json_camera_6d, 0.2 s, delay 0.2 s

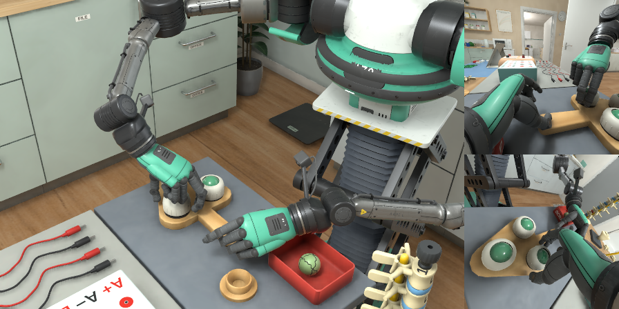R -112 92 1113, -1 82 57, 97 16 -20, 68, tips 15 5 124, 24 88 125, 7 88 125, -10 40 66, -21 40 60. L -19 152 1035, -72 34 60, 62 -6 78, 35, tips 15 -14 121, 15 -83 126, 7 -44 74, -10 -41 66, -22 -39 59. Base. Camera 767, 1 -81 -58
{"right": {"position": [-0.112, 0.092, 1.113], "rotation": [0.259, -0.550, 0.794, 0.966, 0.160, -0.205], "gripper": 0.068, "thumb": [0.015, 0.005, 0.124], "index": [0.024, 0.088, 0.125], "middle": [0.007, 0.088, 0.125], "ring": [-0.010, 0.040, 0.066], "little": [-0.021, 0.040, 0.060]}, "left": {"position": [-0.019, 0.152, 1.035], "rotation": [-0.301, -0.939, 0.168, 0.623, -0.060, 0.780], "gripper": 0.035, "thumb": [0.015, -0.014, 0.121], "index": [0.015, -0.083, 0.126], "middle": [0.007, -0.044, 0.074], "ring": [-0.010, -0.041, 0.066], "little": [-0.022, -0.039, 0.059]}, "base": [0.000, 0.000, 0.000]}

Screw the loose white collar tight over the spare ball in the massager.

{"right": {"position": [-0.113, 0.093, 1.114], "rotation": [-0.583, -0.476, 0.658, 0.812, -0.330, 0.481], "gripper": 0.054, "thumb": [0.015, 0.011, 0.124], "index": [0.024, 0.082, 0.125], "middle": [0.007, 0.082, 0.125], "ring": [-0.010, 0.040, 0.066], "little": [-0.021, 0.040, 0.060]}, "left": {"position": [-0.018, 0.164, 1.039], "rotation": [-0.310, -0.933, 0.184, 0.627, -0.055, 0.777], "gripper": 0.046, "thumb": [-0.005, -0.003, 0.118], "index": [0.016, -0.084, 0.126], "middle": [0.007, -0.044, 0.074], "ring": [-0.010, -0.041, 0.066], "little": [-0.021, -0.039, 0.059]}, "base": [0.000, 0.000, 0.000]}
